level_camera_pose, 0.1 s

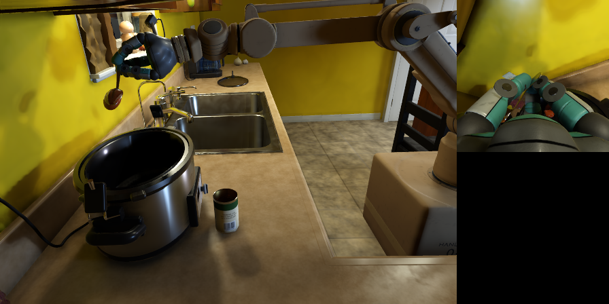R -245 98 683, -95 18 -24, 10 94 32, 0, tips 0 -13 120, 8 4 119, -8 5 119. Camera 446, -2 43 90, 100 5 0
R439524421405518476510594532000t500500500i500500500m500500500

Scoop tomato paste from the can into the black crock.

Rt500514490i489493490m512493490
